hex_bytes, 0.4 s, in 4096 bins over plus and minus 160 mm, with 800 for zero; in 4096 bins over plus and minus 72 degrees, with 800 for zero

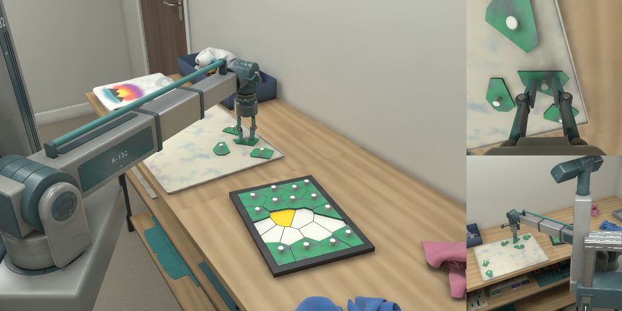R 21 715 1369, 0 100 0, 99 0 15, 27. Base. Camera 743, -2 50 87, 100 3 0

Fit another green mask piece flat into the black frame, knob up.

800800800800800800FFF800800800
